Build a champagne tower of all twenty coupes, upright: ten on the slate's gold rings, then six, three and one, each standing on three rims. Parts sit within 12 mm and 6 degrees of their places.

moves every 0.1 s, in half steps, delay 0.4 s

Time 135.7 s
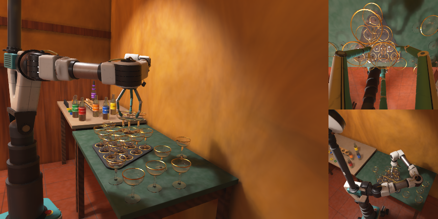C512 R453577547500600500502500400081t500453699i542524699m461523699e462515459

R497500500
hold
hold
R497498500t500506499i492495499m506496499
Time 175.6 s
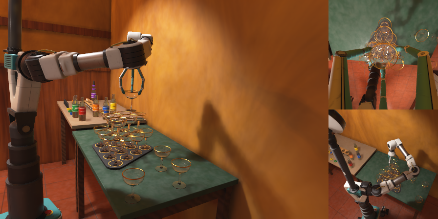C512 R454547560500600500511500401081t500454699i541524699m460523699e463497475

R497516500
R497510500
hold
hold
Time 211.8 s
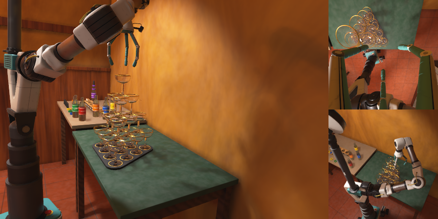C512 R449507517499600500502500400103t500442700i550529699m450529699e444475438

hold
hold
hold
hold
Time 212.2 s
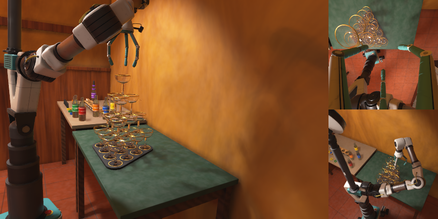C512 R449507517499600500502500400103t500442700i550529699m450529700e444475438

hold
hold
hold
hold
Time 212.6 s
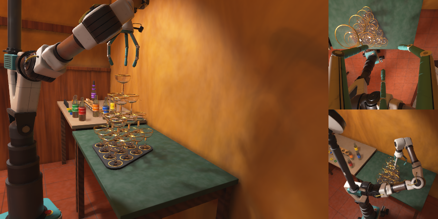C512 R449507517500600500502500400103t500442700i550529699m450529699e444475438

done
